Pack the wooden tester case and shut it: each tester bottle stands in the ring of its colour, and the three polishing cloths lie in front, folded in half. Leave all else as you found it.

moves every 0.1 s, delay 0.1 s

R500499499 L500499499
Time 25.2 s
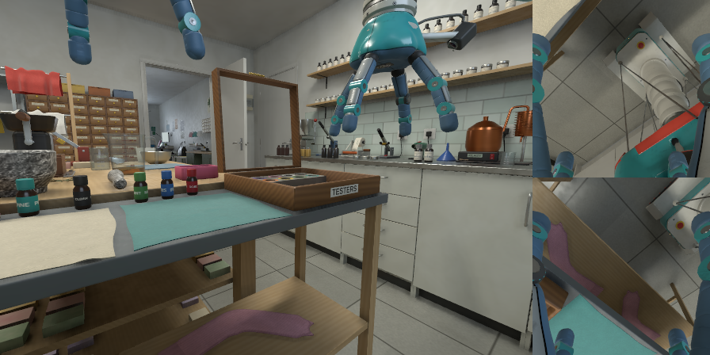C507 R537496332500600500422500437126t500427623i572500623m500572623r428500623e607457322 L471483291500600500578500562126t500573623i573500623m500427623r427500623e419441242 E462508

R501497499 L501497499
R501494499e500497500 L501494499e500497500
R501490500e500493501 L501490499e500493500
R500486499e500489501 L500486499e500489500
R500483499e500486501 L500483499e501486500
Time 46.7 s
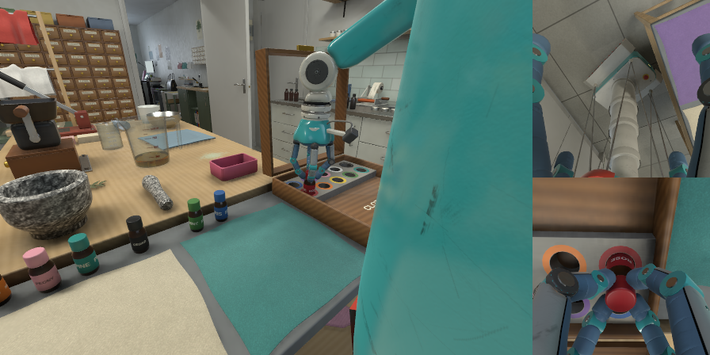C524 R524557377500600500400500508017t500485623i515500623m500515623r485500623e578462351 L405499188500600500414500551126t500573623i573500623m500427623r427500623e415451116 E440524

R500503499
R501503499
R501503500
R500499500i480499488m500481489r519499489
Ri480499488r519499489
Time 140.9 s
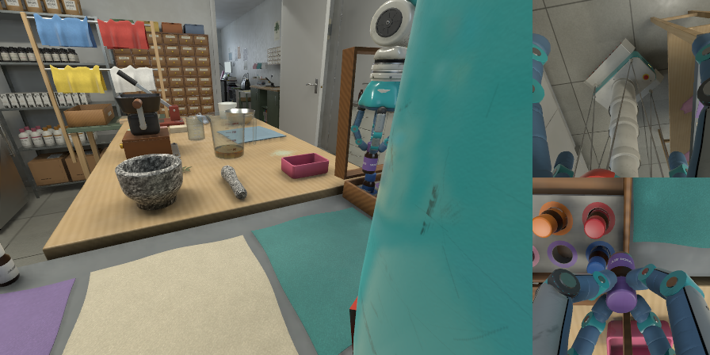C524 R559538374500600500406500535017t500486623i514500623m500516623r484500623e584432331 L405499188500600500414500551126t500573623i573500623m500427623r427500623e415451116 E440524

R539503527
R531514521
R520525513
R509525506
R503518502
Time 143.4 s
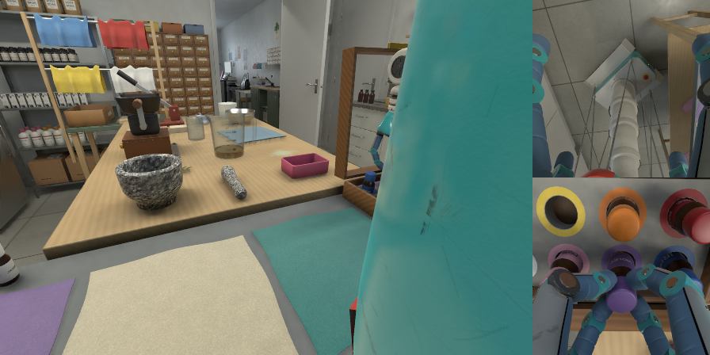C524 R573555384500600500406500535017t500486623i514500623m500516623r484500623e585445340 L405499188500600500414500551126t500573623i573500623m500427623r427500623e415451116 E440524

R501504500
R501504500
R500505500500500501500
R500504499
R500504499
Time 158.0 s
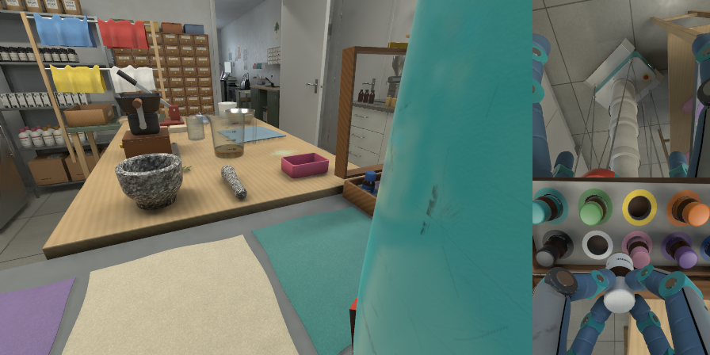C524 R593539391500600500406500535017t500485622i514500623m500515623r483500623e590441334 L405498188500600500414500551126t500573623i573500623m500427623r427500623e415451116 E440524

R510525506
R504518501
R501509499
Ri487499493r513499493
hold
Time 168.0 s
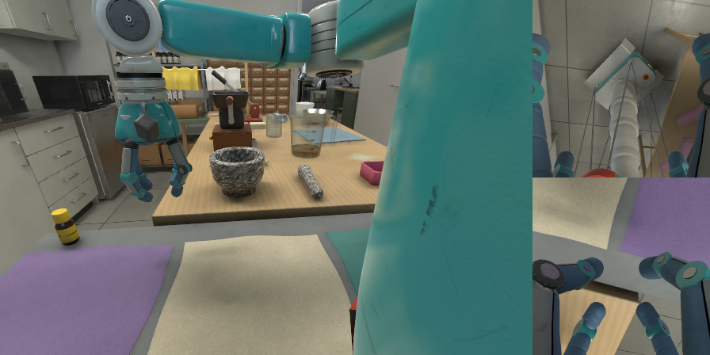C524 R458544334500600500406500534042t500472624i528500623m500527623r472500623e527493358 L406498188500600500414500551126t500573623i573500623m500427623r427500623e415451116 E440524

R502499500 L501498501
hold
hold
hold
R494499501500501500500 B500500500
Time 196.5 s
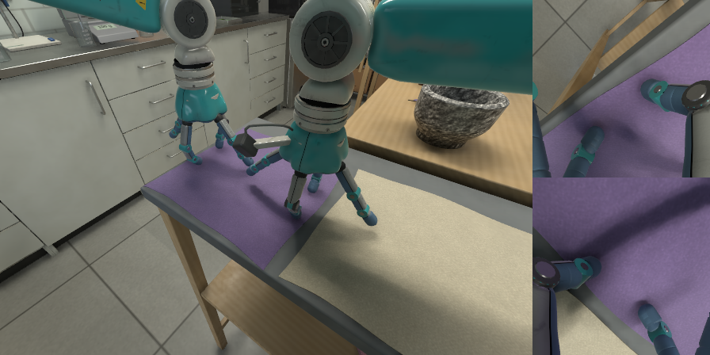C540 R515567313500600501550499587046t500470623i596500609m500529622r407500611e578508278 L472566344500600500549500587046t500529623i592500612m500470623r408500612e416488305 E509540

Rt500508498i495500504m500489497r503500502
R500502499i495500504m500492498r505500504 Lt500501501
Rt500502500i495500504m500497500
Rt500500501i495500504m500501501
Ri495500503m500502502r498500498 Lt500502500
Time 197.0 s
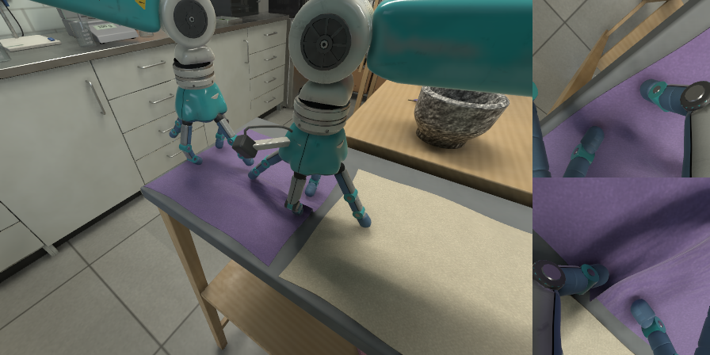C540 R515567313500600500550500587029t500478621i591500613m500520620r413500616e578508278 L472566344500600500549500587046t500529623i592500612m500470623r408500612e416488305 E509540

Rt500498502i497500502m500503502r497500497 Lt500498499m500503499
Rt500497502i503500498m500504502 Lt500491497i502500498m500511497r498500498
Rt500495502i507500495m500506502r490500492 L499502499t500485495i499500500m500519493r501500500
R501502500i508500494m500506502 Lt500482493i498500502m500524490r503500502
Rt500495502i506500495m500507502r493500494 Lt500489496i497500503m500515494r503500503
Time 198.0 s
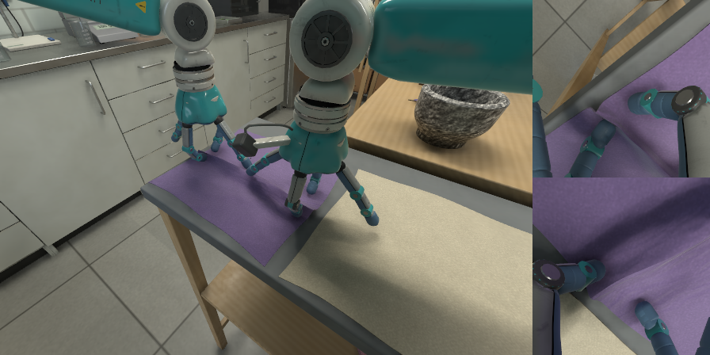C540 R515567313500600500550500587039t500474623i596500609m500526622r405500609e578508278 L472567344500600500550500587025t500519620i589500615m500481620r410500614e416489305 E509540

Rt500498501 Lt500511503i503500497m500492503
Rt500502500 Li503500497m500493502
Rt500503500 Lt500510502i503500497m500492502
Rt500505498i499500501m500495499 Li506500495m500491503
Rt500509497i497500502m500487496r505500504
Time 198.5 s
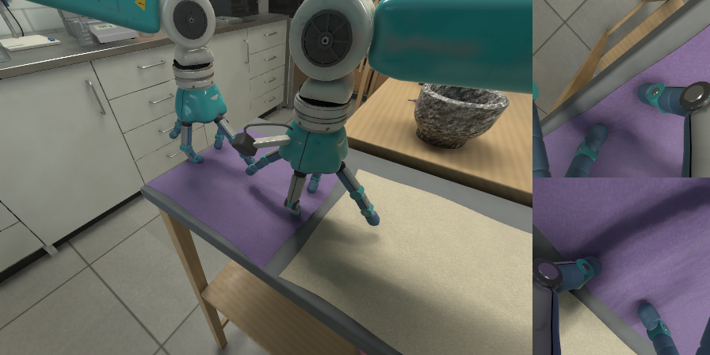C540 R515566313500600501550500587043t500472623i596500608m500528623r404500609e578508278 L472567344500600500550500587038t500527622i592500612m500475622r404500609e416488305 E509540

Rt500509497i495500504m500485495 Li503500497m500491503
Rt500498501i501500499m500502501r499500499 Lt500507502i502500498m500490503
hold
Rt500496502m500507503 Lt500506502i503500497
R500500500i501500499 Lt500505502m500489503
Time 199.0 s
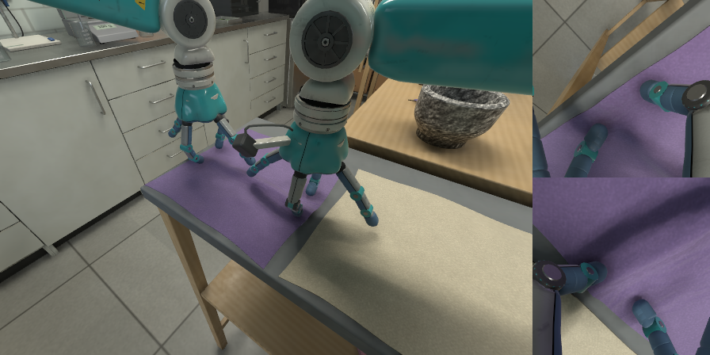C540 R515567313500600500550500587035t500475623i596500609m500524622r404500609e578508278 L472567344500600500550500587041t500529623i594500610m500475622r404500609e416488305 E509540

R500501500t500502500m500497500 L499502499
Rt500505498i499500501m500492497r503500503 Lt500504502m500489503
R500502500t500507498i497500503m500490497r505500504 Lm500489503
Rt500504499i496500504m500494498 Lt500503502
Rt500501500i495500504m500499500r505500504 L499502498
Rt500493502i503500498m500509503r496500496
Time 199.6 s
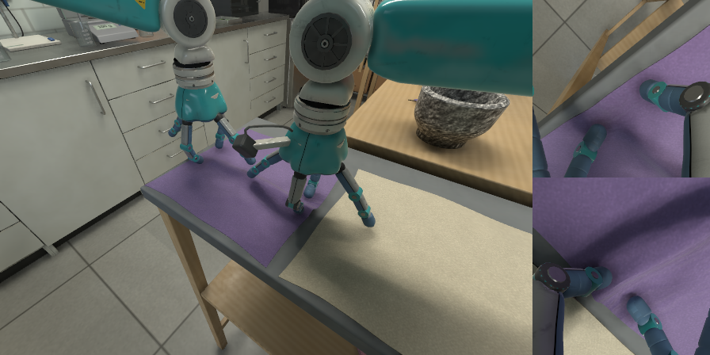C540 R515567313500600500550500587021t500481621i593500611m500515620r409500612e578508278 L472566344500600500550500587042t500528624i594500610m500473623r404500609e416488305 E509540

R500499500t500492503r495500496 L500499500500500500500t500503501
Rt500491503
Rt500493503m500507502 Lt500501500
Rm500506502 Lt500498499m500495500
Rm500506502 Lt500497499m500497500
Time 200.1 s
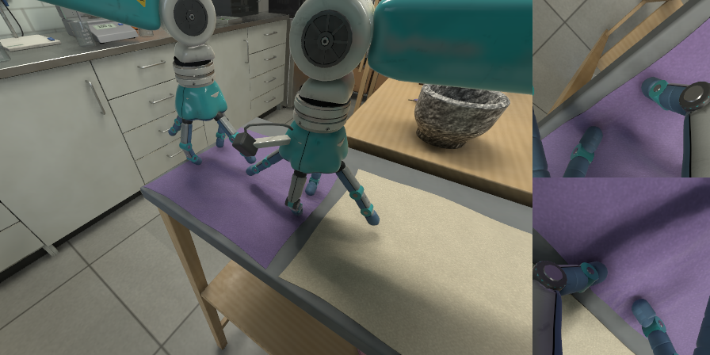C540 R515567313500600500550500587033t500476623i596500609m500522622r404500609e578508278 L472566344500600500549500587049t500530624i594500610m500468625r404500609e416488305 E509540

Rm500506502 Lm500499500
Rt500496502m500504502 Lm500501500
Rt500504501m500497501 Lm500502500
Rt500505500 L500501499m500503500
Rt500506500m500495500 L500502499m500503499
Rt500506500m500494500 Lm500504499
Rt500506500m500495500 Lm500504499
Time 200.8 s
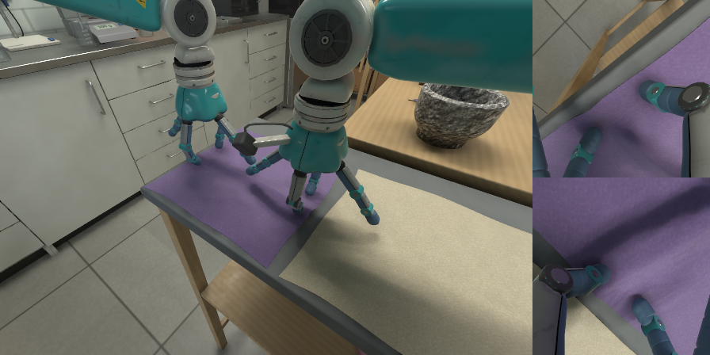C540 R515566313500600500550500587027t500480623i596500609m500521623r404500609e578508278 L472566344500600500550500587046t500528624i594500610m500468624r404500609e416488305 E509540

Rt500505500m500495500 Lm500504500
Rt500506500m500495500
Rt500505500m500495500 Lm500503500
Rt500505500m500495500
Rt500505500m500495500
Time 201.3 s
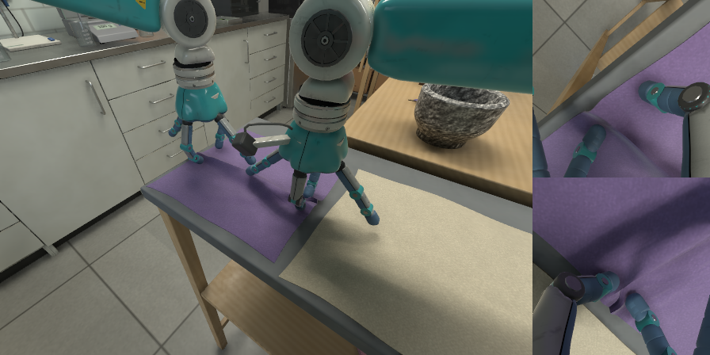C540 R515566313500600500550500587011t500489623i596500609m500514623r404500609e578508278 L472566344500600500549500587041t500527623i594500610m500473623r404500609e416488305 E509540

Rt500505500m500495500 Lt500500499
Rt500505500m500495500
Rt500505500m500499500
Rt500502499m500497499
Rt500512493i499500501m500482490r502500502
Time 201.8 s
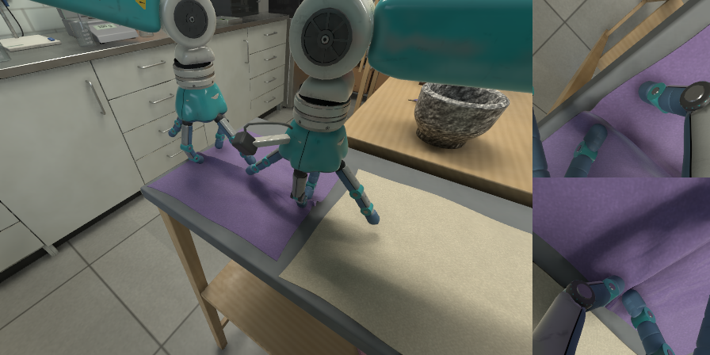C540 R515566313500600501550500587003t500495624i596500609m500511624r404500609e578508278 L472566344500600500550500587040t500527622i594500610m500474623r404500609e416488305 E509540

Rt500520485i497500503m500470478r505500504 Lt500500501m500499501
Rt500526479i494500505m500464469
Ri493500505m500465470r505500504
Rt500525480i494500504m500466471r505500504 Lm500498501
Ri495500504r505500504
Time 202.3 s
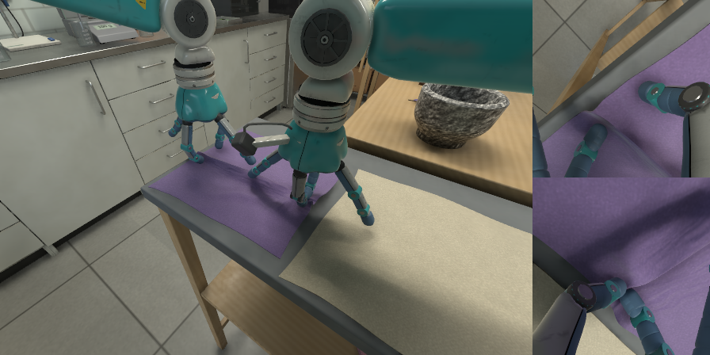C540 R515566313500600500549500587000t500496623i588500615m500508623r410500614e578508278 L472566344500600500550500587040t500527623i594500610m500474623r404500609e416488305 E509540

Ri494500504r506500504 L500499500
Rr506500504
Rr505500503 Lm500498500
Ri496500502r505500503 Lt500501500
Ri496500502 Lm500498500
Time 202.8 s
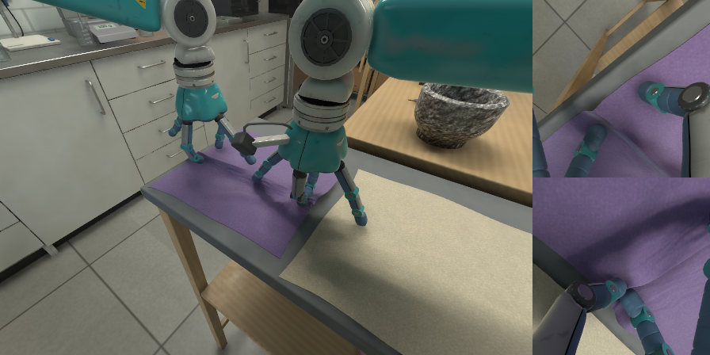C540 R515566313500600500549500587000t500496623i583500619m500508623r417500618e578508278 L472566344500600500550500587040t500527623i595500610m500473623r404500609e416488305 E509540

Rr503500502
Ri496500502
hold
Ri497500501
Rr499500499
Ri498500501
Rr499500499
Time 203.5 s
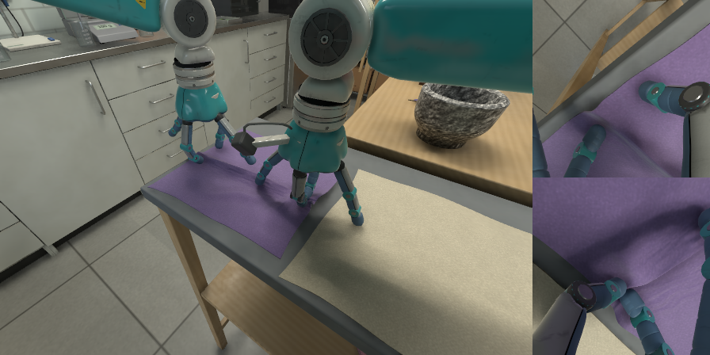C540 R515566313500600500549500587000t500496623i576500622m500508623r420500620e578508278 L472566344500600500550500587042t500527623i595500610m500473623r404500609e416488305 E509540

Rr501500501
Rr503500501 Lm500499501
Rr502500501
Rr500500499
Rr501500500
Rr502500501
Rr503500501
Lm500499500
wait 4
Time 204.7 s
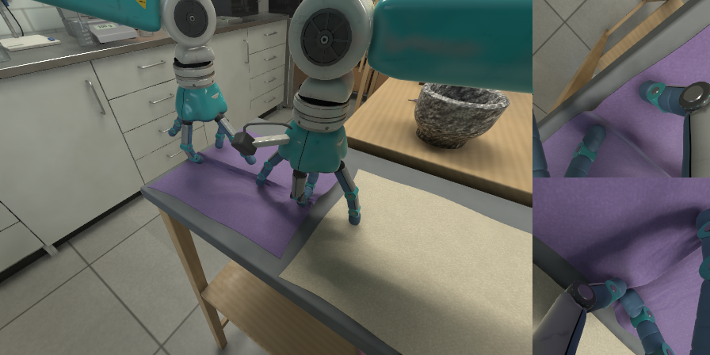C540 R515566313500600500549500587000t500496623i575500622m500508623r425500622e578508278 L472566344500600500550500587042t500527623i595500610m500473623r404500609e416488305 E509540

hold
hold
hold
hold
Lt500499500
hold
hold
hold
hold
hold
Lt500501500
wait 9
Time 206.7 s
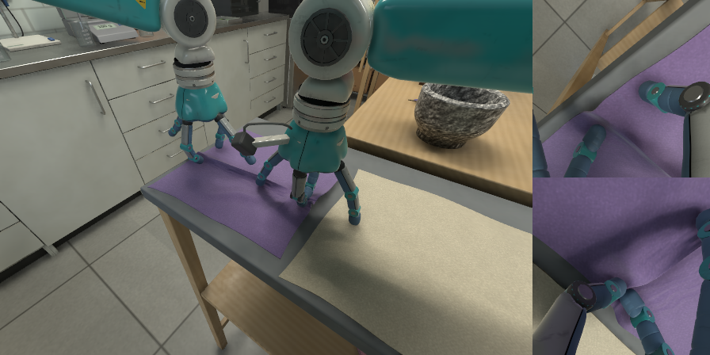C540 R515566313500600500549500587000t500496623i575500622m500508623r425500622e578508278 L472566344500600500550500587042t500527623i595500610m500473623r404500609e416488305 E509540

hold
hold
hold
Lm500500499
Lm500500499
Lm500500501
hold
hold
hold
hold
Lm500499499
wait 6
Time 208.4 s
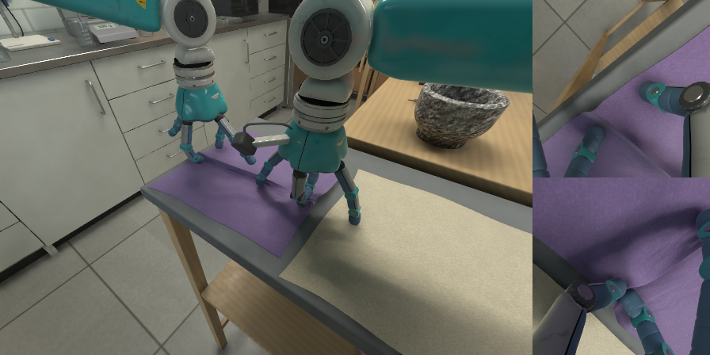C540 R515566313500600500549500587000t500496623i575500622m500508623r425500622e578508278 L472566344500600500550500587042t500527623i595500610m500472623r404500609e416488305 E509540

hold
Lm500500501
hold
hold
hold
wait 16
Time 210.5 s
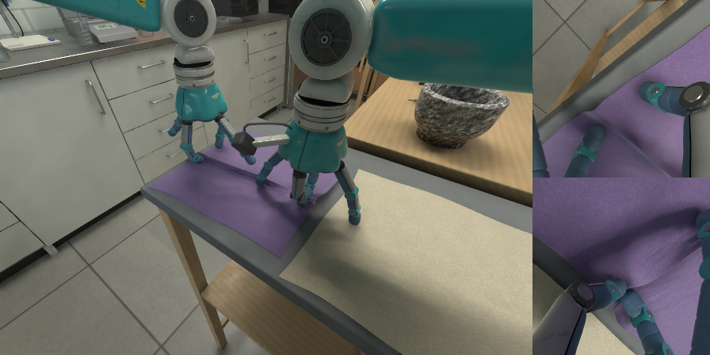C540 R515566313500600500549500587000t500496623i575500622m500508623r425500622e578508278 L472566344500600500550500587041t500527623i595500610m500473623r404500609e416488305 E509540

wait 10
Lm500500499
hold
hold
hold
Lm500500501
hold
hold
hold
hold
hold
Lm500499500
hold
hold
hold
hold
hold
hold
hold
hold
hold
Lm500499501
hold
hold
hold
hold
hold
hold
hold
hold
hold
Lm500498500
hold
hold
hold
hold
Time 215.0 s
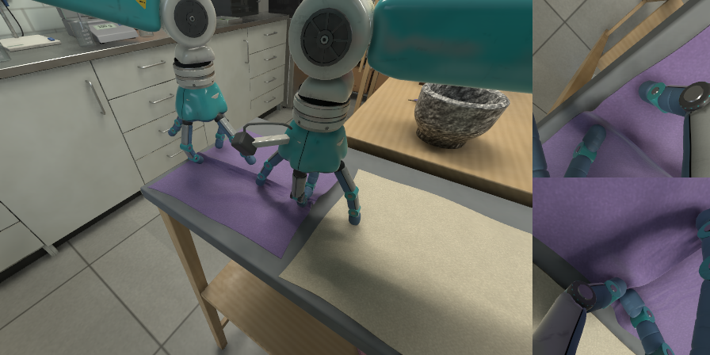C540 R515566313500600500549500587000t500496623i575500622m500508623r425500622e578508278 L472566344500600500550500587041t500527623i595500610m500473623r404500609e416488305 E509540

hold
hold
hold
hold
hold
hold
Lm500499500
hold
hold
Lm500500501
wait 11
Lm500500499
hold
hold
hold
hold
hold
hold
hold
Lm500500501
hold
hold
hold
hold
hold
hold
L500500500
hold
hold
L500498500t500504500m500495500
L500497500m500494500
Lm500494500
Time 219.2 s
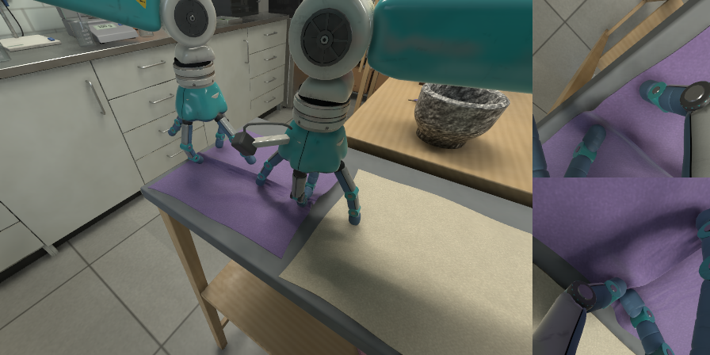C540 R515566313500600500549500587000t500496623i575500622m500508623r425500622e578508278 L472566344500600500550500587045t500529623i595500609m500471623r404500609e416488305 E509540

L500498499m500498500
L500498499t500501500
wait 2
L500501499
L501503499
L501503499
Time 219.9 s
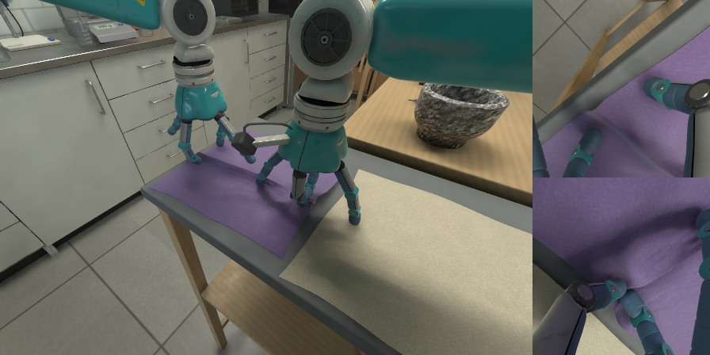C540 R515566313500600500549500587000t500496623i575500622m500508623r425500622e578508278 L472566344500600500550500587051t500532623i595500609m500468623r404500609e416488305 E509540

hold
hold
Lt500496500i501500499m500505500
hold
Lt500495500
Lt500496500m500504500
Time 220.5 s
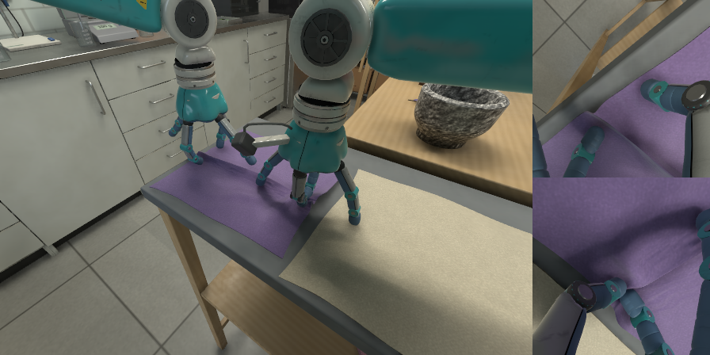C540 R515566313500600500549500587000t500496623i575500622m500508623r425500622e578508278 L473566344500600500550500587044t500529623i595500610m500471623r404500609e416488305 E509540

Lt500496500m500504500
Lt500496500m500504500
Lt500496500m500504500
Lt500496500m500504500
Lt500496501m500504501
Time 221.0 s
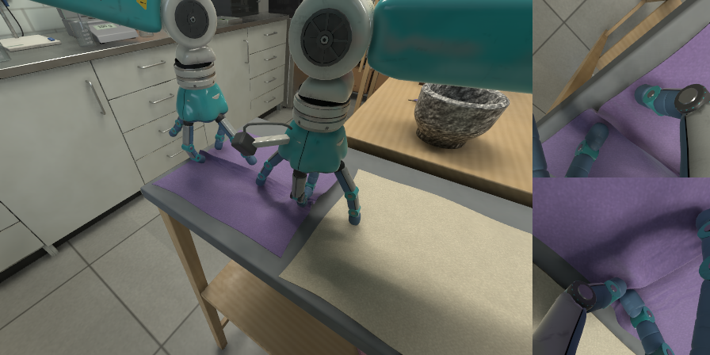C540 R515566313500600500549500587000t500496623i575500622m500508623r425500622e578508278 L473566344500600500550500587033t500523623i595500610m500476623r404500609e416488305 E509540

Lt500496501
Lt500496500m500504500
Lt500495500m500505500
Lt500495500m500505500
Lt500495500m500505500
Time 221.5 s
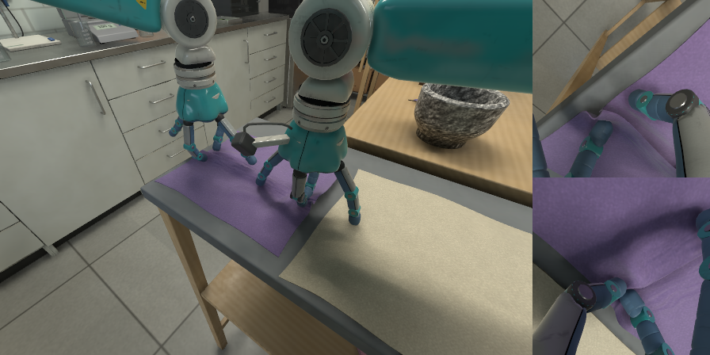C540 R515566313500600500549500587000t500496623i575500622m500508623r425500622e578508278 L473566344500600500550500587022t500516623i595500610m500482623r404500609e416488305 E509540

Lt500495500m500505500
Lt500495500m500505500
Lt500495500m500505500
Lt500495500m500505500
Lt500495500m500505500
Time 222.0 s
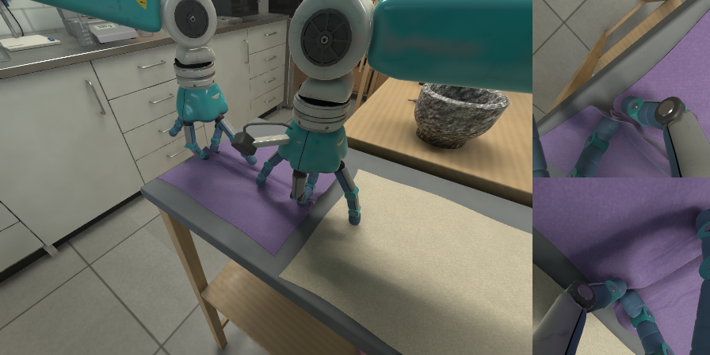C540 R515566313500600500549500587000t500496623i575500622m500508623r425500622e578508278 L473566344500600500550500587008t500509623i595500610m500488623r404500609e416488305 E509540

Lt500495500m500505500
Lt500495500m500501500
Lt500498499m500504499
Lt500488493i500500499m500518490r502500502
Lt500480485i498500502m500531478r504500504
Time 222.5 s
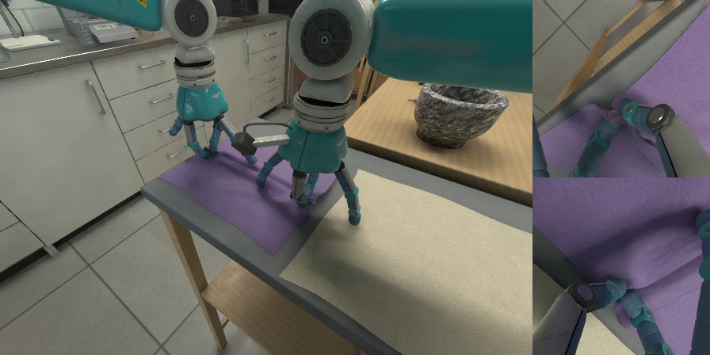C540 R515566313500600500549500587000t500496623i575500622m500508623r425500622e578508278 L473566344500600500550500587003t500505624i595500610m500489624r404500609e416488305 E509540

Lt500474480i495500504m500536469r505500504
Lt500475480i494500504r506500505
Li494500504r505500504
Li494500504r505500504
Li494500504r505500503
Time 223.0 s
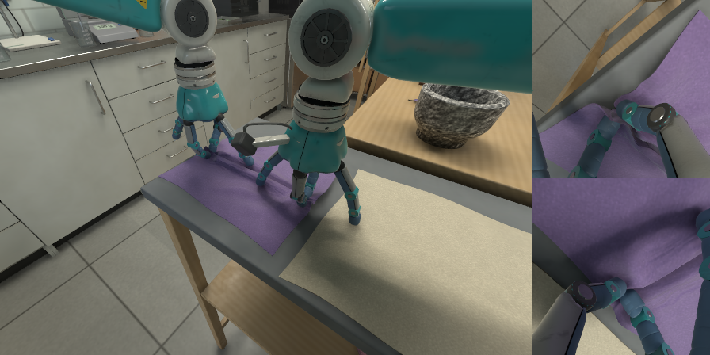C540 R515566313500600500549500587000t500496623i575500622m500508623r425500622e578508278 L473566344500600500550500587001t500504623i587500616m500490624r411500614e416488305 E509540

Li494500503r504500503
Li495500503
Li496500502r504500502
Li495500502r501500501
Li496500502
Li497500501r502500501
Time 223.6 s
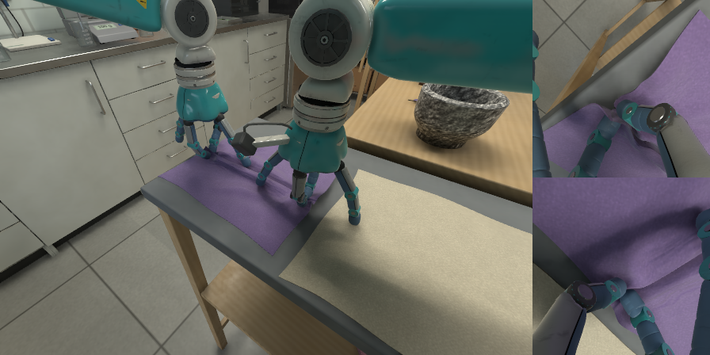C540 R515566313500600501549500587000t500496623i575500622m500508623r425500622e578508278 L473566344500600500550500587001t500504623i578500621m500490624r416500618e416488305 E509540

Li498500501r501500500
hold
Lr502500501
Lr504500502
R501500500 L499500500
R501498500 L499498500r503500502
R501495500 L499495499r503500501
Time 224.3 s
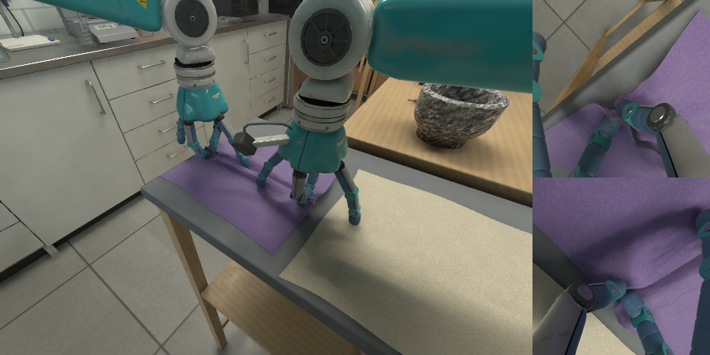C540 R515566313500600500549500587000t500496623i575500622m500508623r425500622e578508278 L473566344500600500550500587001t500504623i575500622m500490624r420500620e416488305 E509540

R501492499 L499492499
R500489499 L499489499r501500500
R499487499 L500487499r502500501
R500485499 L500485500
R500483499 L500483500
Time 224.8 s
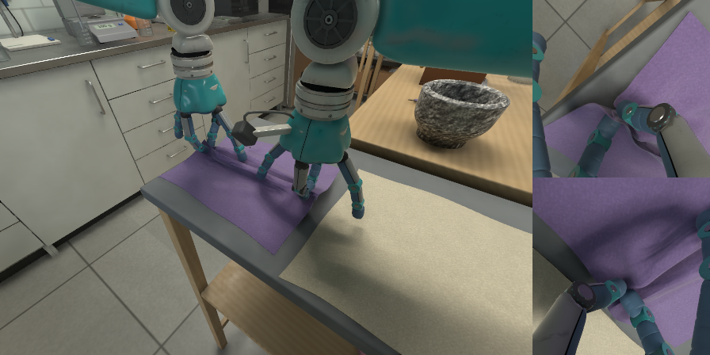C540 R515561313500600500550500587000t500496623i575500622m500508623r425500622e579506279 L472562344500600500550500587001t500504623i575500622m500490624r424500622e415485305 E509540

R500482499 L500481499
R500480499 L500480498
R500479499 L499479499
R500479499 L500479500
R500479499 L500479499
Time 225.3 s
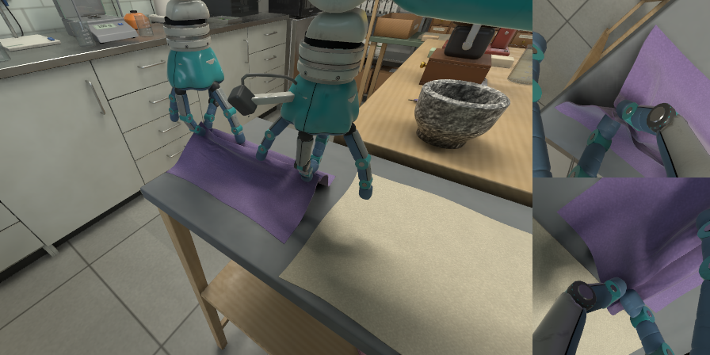C540 R515553313500600500550500587000t500496623i575500622m500508623r425500622e580502280 L472553344500600500550500587001t500504623i575500622m500490624r425500622e413480305 E509540

R500478499 L500478499
R500478499 L500478499
R500478499 L500478499
R500479500 L500478499
R500480499 L500479499
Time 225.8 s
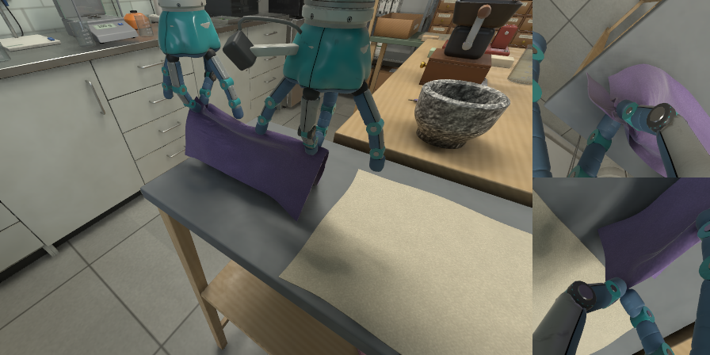C540 R515541313500600500550500587000t500496623i575500622m500508623r425500622e580497282 L473541344500600500550500587001t500504623i575500622m500490624r425500622e412475306 E509540

R500480499 L500480499
R500482499e500488504 L500482499
R500484499e501486504 L500484499
R500486499e500486504 L500485499
R500488499e501488503 L500488499
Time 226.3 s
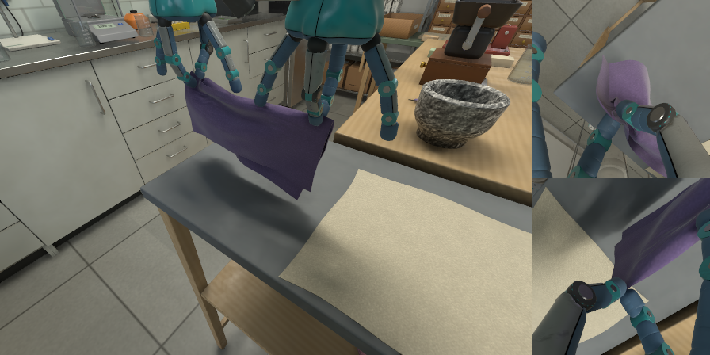C540 R515532313500600500550500587000t500496623i575500622m500508623r425500622e580491284 L473532344500600500550500587001t500504623i575500622m500490624r425500622e411470306 E509540

R500491499e502490502 L500491499
R500494499e502493501 L499494499
hold
hold
hold
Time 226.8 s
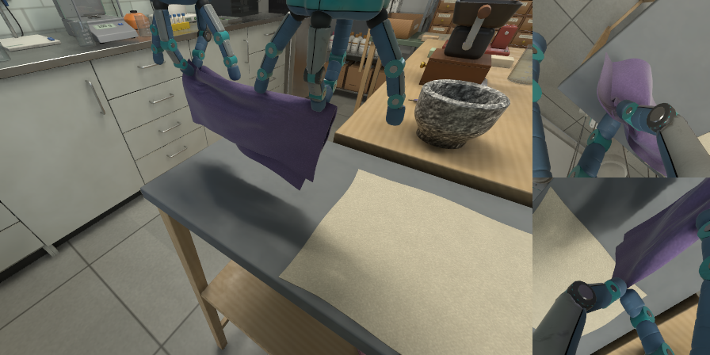C540 R515528313500600500550500587000t500496623i575500622m500508623r425500622e581487285 L472528344500600500550500587001t500504623i575500622m500490624r425500622e411468305 E509540

hold
hold
hold
hold
hold
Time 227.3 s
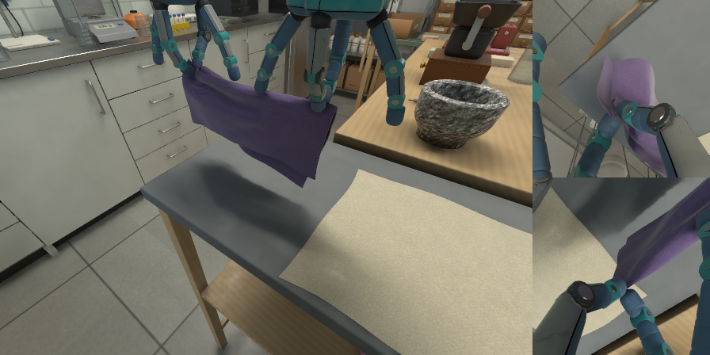C540 R515528313499600500550500587000t500496623i575500622m500508623r425500622e581487285 L472528344500600500550500587001t500504623i575500622m500490624r425500622e411468305 E509540

hold
hold
hold
hold
hold
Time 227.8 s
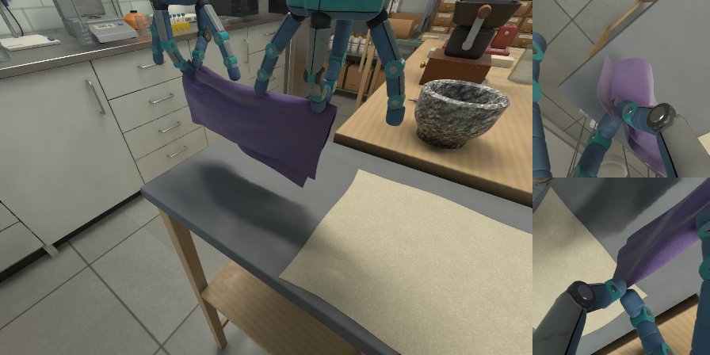C540 R515528313499600500550500587000t500496623i575500622m500508623r425500622e581487285 L472528344500600500550500587001t500504623i575500622m500490624r425500622e411468305 E509540

R504497498500498500500 L502496496500498500500
R509494498500495500500 L504494491500495500500
R515491498500491500500 L507491485500492500500
R520489497500488500500 L510488480500489500500
R524487497500487499500e524484496 L512486476500486500500
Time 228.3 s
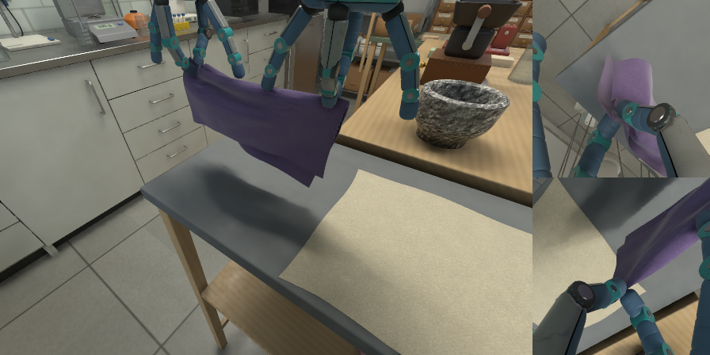C540 R518526313499600500543500590000t500496623i575500622m500508623r425500622e584486285 L474527341500600500543500590001t500504623i575500622m500490624r425500622e410467305 E509540

R526486497500486499500e524479496 L513486474500485500500
R525486498500485500500 L514486473500485500500
R523487498500485500500 L515486473500486500500
R522487498500486500500 L515486474500486500500
R519487498500488500500 L514487477500487500500
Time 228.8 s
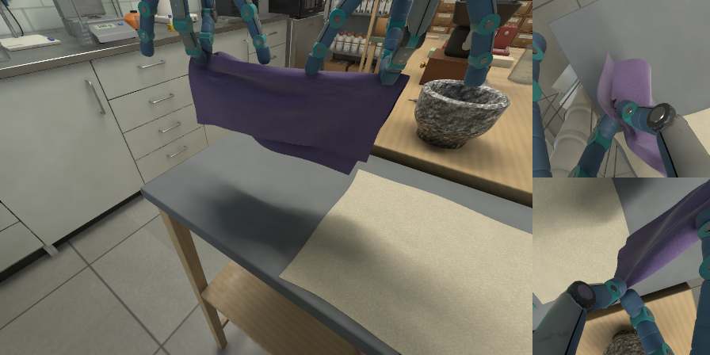C540 R532520312500600500518500598000t500496623i575500622m500508623r425500622e597479282 L481520327500600500518500598000t500504623i575500622m500490623r425500622e412462305 E509540

R514490498500491500500 L511491482500490500500
R509493499500494500500 L507494488500494500500
R505496500 L503496494
R501498499501499500500 L501498498500499500500
hold
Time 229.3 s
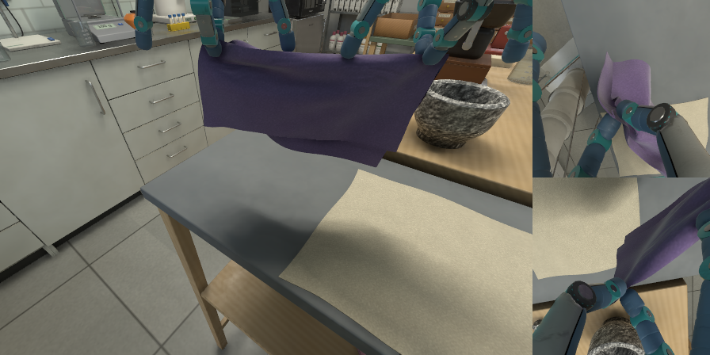C540 R539516312499600499503501600000t500496623i575500622m500508623r425500622e602477279 L487516319500600500503500600000t500504623i575500622m500491623r425500622e415460306 E509540

L499499499
hold
hold
hold
B497500501
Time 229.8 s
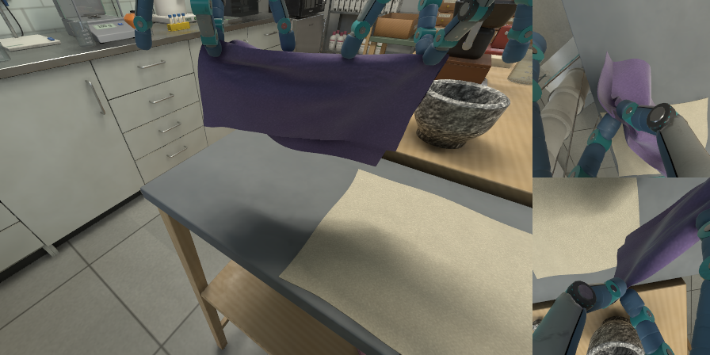C540 R539516312499600500502500600000t500496623i575500622m500508623r425500622e602477279 L486516319500600500502500600000t500504623i575500622m500491623r425500622e415460306 E509540

B489500503
B478500506
B466500509
B455500511
B447500514
